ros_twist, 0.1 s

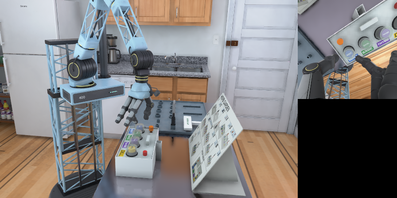R 608 63 1067, 2 -3 -100, 23 -97 3, 49, tips 0 -38 176, 30 124 158, 0 35 178, -30 120 161. Camera 1557 -573 1538, -77 55 -31, 58 81 1

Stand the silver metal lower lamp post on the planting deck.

twist: {linear: {x: -0.066, y: 0.178, z: 0.078}, angular: {x: -0.04, y: -0.01, z: 0.35}}
gripper: {position: 0.040}
thumb: {thumb_x: 0.000, thumb_y: 0.000, thumb_z: 0.000}
index: {index_x: 0.000, index_y: 0.000, index_z: 0.000}
middle: {middle_x: 0.000, middle_y: 0.000, middle_z: 0.000}
ring: {ring_x: 0.000, ring_y: 0.000, ring_z: 0.000}
